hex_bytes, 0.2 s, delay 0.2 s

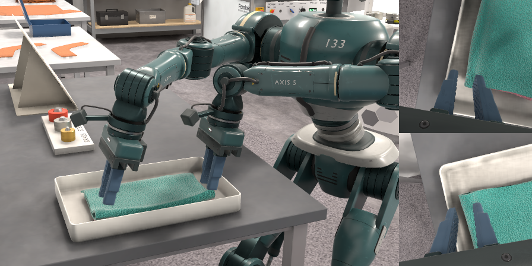R -166 441 875, -27 96 -11, -39 -1 92, 22. L 26 446 952, -19 98 -8, -39 0 92, 22. Base. Camera 1316, 0 34 94, 100 -1 0

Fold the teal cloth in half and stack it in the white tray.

7E88606C3800800800B5F7D38696C8800800800B61800800800
